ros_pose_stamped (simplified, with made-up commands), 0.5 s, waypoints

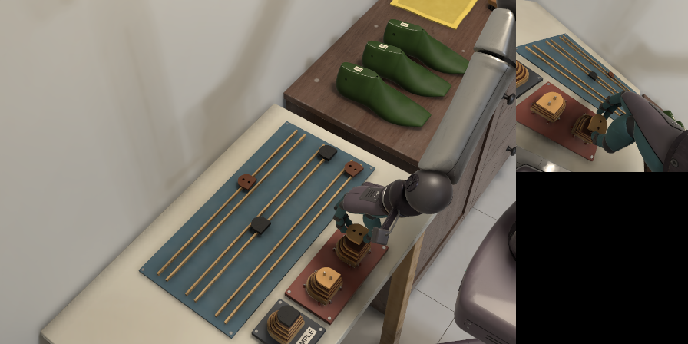R 384 55 87, 2 0 -100, 100 0 2, 32, tips 16 24 124, 24 71 125, 6 71 125, -10 43 56, -22 41 51. Base. Camera 29 710 1211, 42 -46 -78, -79 -61 -6
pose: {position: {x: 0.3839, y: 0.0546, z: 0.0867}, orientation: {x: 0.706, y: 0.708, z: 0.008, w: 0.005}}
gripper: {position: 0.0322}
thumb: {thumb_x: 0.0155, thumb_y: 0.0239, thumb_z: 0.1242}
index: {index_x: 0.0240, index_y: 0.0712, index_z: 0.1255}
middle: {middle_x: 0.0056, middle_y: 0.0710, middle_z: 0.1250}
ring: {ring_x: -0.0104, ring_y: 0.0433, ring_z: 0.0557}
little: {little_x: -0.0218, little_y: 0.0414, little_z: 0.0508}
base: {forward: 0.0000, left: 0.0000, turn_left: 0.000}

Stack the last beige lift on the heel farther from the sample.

pose: {position: {x: 0.3827, y: 0.0548, z: 0.0740}, orientation: {x: 0.706, y: 0.708, z: 0.007, w: 0.005}}
gripper: {position: 0.0174}
thumb: {thumb_x: 0.0167, thumb_y: 0.0403, thumb_z: 0.1202}
index: {index_x: 0.0229, index_y: 0.0621, index_z: 0.1231}
middle: {middle_x: 0.0055, middle_y: 0.0630, middle_z: 0.1228}
ring: {ring_x: -0.0106, ring_y: 0.0437, ring_z: 0.0554}
little: {little_x: -0.0214, little_y: 0.0413, little_z: 0.0508}
